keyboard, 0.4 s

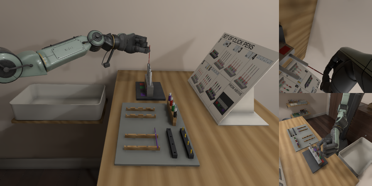R 60 219 920, 98 14 -16, 16 -2 99, 0, tips 22 47 128, 25 62 130, 8 54 76, -13 51 68. Camera 1225, 1 43 90, 100 -3 0

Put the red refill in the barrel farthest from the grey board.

> a2 f36 w1
